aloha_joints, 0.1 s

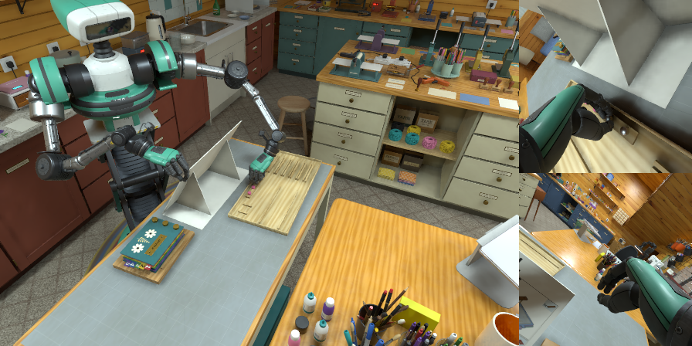R joints 40 15 -42 107 29 -62 11, 519 77 289, 31 27 -91, 66 62 41, 4, tips 15 37 124, 23 56 126, 6 56 126, -10 40 66, -21 39 60. L joints 65 71 -102 66 141 -61 -116, 379 451 28, 1 2 -100, -9 100 1, 8, tips 15 -37 124, 24 -59 125, 6 -61 126, -10 -40 66, -21 -39 60. Torso joints 351. Base. Camera 1383 -160 977, -67 41 -61, 52 86 1
[1.142, 1.247, -1.781, 1.147, 2.456, -1.073, -2.029, 0.08, 0.015, -0.037, 0.124, 0.024, -0.059, 0.125, 0.006, -0.061, 0.126, -0.010, -0.040, 0.066, -0.021, -0.039, 0.060, 0.705, 0.260, -0.730, 1.862, 0.513, -1.080, 0.190, 0.04, 0.015, 0.037, 0.124, 0.023, 0.056, 0.126, 0.006, 0.056, 0.126, -0.010, 0.040, 0.066, -0.021, 0.039, 0.060, 0.351, 0.000, 0.000, 0.000]

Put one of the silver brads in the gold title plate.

[1.140, 1.247, -1.781, 1.152, 2.455, -1.067, -2.027, 0.00, 0.016, -0.044, 0.122, 0.023, -0.056, 0.124, 0.006, -0.059, 0.125, -0.010, -0.040, 0.065, -0.021, -0.039, 0.059, 0.705, 0.260, -0.730, 1.863, 0.513, -1.080, 0.190, 0.04, 0.015, 0.037, 0.125, 0.023, 0.055, 0.125, 0.006, 0.055, 0.126, -0.010, 0.041, 0.066, -0.021, 0.039, 0.060, 0.351, 0.000, 0.000, 0.000]
